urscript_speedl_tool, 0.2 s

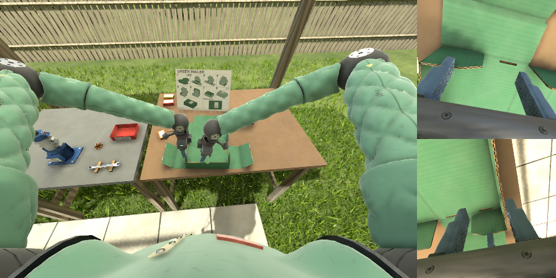R -33 645 422, -26 97 1, -1 0 -100, 50. L -134 674 482, 0 100 -1, 1 1 100, 82. Base. Head 0 50. Camera 756, 0 77 64, 100 0 0

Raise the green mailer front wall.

speedl(in_tool([0.023, 0.081, 0.080, 0.02, 0.00, 0.00]), a=5) # right
rq_move(177) # right
speedl(in_tool([0.000, 0.002, 0.001, 0.00, 0.00, 0.00]), a=5) # left
rq_move(63) # left
set_base([0.000, 0.000, 0.00])
set_head([0.00, 0.00])
